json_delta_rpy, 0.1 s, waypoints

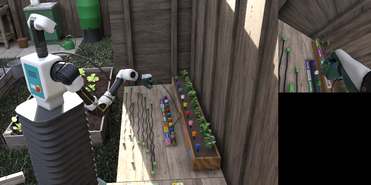R 592 -301 168, 30 -32 -90, 95 3 31, 0, tips 13 37 124, 17 58 125, 7 45 62, -10 43 56, -22 42 51. Base. Camera -817 -1387 1066, 67 57 -47, 62 -78 -6

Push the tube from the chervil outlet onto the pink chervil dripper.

{"arm": {"position": {"x": 0.1, "y": 0.4, "z": -0.7}, "rotation": {"roll": -0.1, "pitch": -0.1, "yaw": 0.2}, "grip": 0.01, "thumb": {"thumb_x": 4.9, "thumb_y": 26.4, "thumb_z": -11.2}, "index": {"index_x": 4.4, "index_y": -26.5, "index_z": -12.9}, "middle": {"middle_x": 0.0, "middle_y": 0.0, "middle_z": -0.1}, "ring": {"ring_x": 0.6, "ring_y": -1.4, "ring_z": 0.4}, "little": {"little_x": 0.4, "little_y": 0.0, "little_z": 0.0}}, "base": {"forward": 1.6, "left": 1.7, "turn_left": 0.9}}
